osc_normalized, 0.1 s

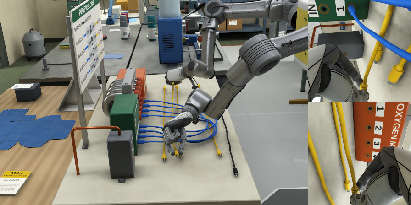R 687 -318 51, 5 -82 -58, 100 3 4, 2, tips 16 36 134, 17 61 136, 7 49 68, -11 47 60. L 688 426 52, -7 81 -58, -99 -12 -5, 1, tips 17 -39 135, 18 -64 135, 7 -49 68, -11 -47 60. Base. Camera 703 1627 724, 4 -93 -37, -100 -2 -5

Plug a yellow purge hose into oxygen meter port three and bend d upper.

[-0.107, 0.000, 0.013, 0.000, 0.000, 0.000, 0.99, 0.002, 0.010, -0.004, 0.002, -0.008, -0.006, 0.000, 0.000, 0.000, 0.000, 0.000, 0.000, -0.100, -0.001, 0.015, 0.000, 0.000, 0.000, 0.99, 0.003, -0.016, -0.011, 0.001, 0.016, -0.004, 0.000, 0.000, 0.000, 0.000, 0.000, 0.000, 0.000, 0.000, 0.000]
